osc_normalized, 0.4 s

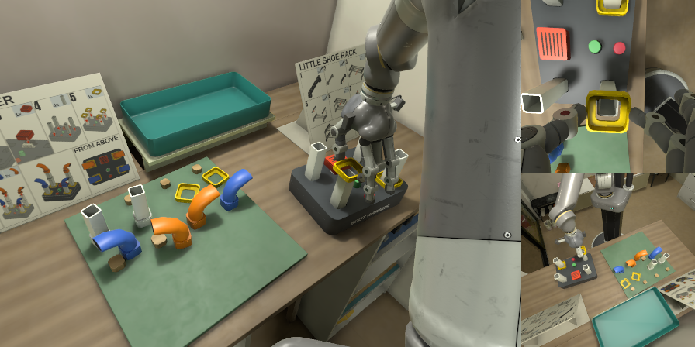R 587 35 202, 0 -1 -100, -78 -63 1, 55, tips 0 -41 176, 30 95 176, 0 38 178, -30 95 176. Camera -29 191 706, 73 6 -69, 16 -98 8

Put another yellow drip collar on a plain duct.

[0.002, 0.001, -0.051, 0.003, -0.013, 0.013, 0.47, 0.000, 0.000, 0.000, 0.000, 0.000, 0.000, 0.000, 0.000, 0.000, 0.000, 0.000, 0.000]
